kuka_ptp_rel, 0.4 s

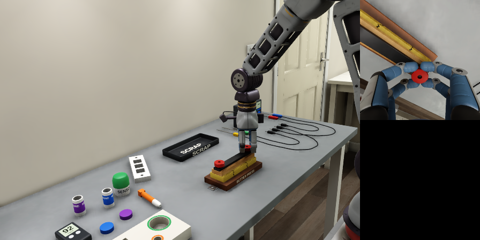R joints 6 14 125 0 42 46, 716 -45 58, 0 0 -100, 61 -79 0, 3, tips 18 -10 128, 18 9 129, -18 9 129, -18 -9 129. Torso joints 362. Base. Camera 189 740 483, 70 -64 -30, -69 -72 -7

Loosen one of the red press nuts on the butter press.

PTP_REL {A1 -0.01, A2 0.06, A3 -0.12, A4 0.02, A5 0.11, A6 -6.80}
GRIP(0.0)
SET_thumb({thumb_x 0.1, thumb_y -6.8, thumb_z 3.9})
SET_index({index_x 0.0, index_y 9.6, index_z 5.9})
SET_middle({middle_x 0.0, middle_y 9.8, middle_z 5.9})
SET_ring({ring_x 0.0, ring_y -9.3, ring_z 6.4})
